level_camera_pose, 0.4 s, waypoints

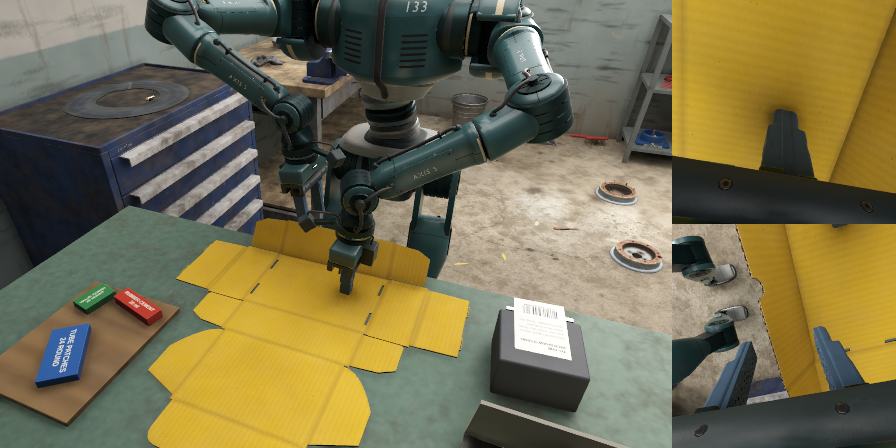R -49 493 791, 14 99 -7, -39 -1 -92, 54. L 18 576 668, -9 100 3, 38 1 92, 0. Base. Camera 592, 0 55 84, 100 0 0
R488623448514599493461499408054 L504644417491600503538501592000 B500500500

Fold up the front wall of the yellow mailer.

R485634448519598492461500408028 L505647417491600504538499592000
